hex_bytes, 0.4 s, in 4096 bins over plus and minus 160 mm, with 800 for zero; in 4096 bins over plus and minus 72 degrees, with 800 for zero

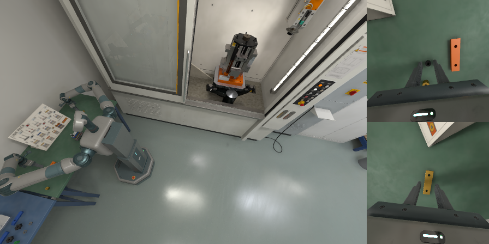R -1247 1414 990, 0 100 0, -70 0 71, 46. L -1369 1436 319, 0 100 0, 98 0 -20, 37. Base. Camera 1460, 5 85 52, 100 -5 0

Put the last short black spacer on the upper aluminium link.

800800800800800800A4580280883B800800800B6F800800800
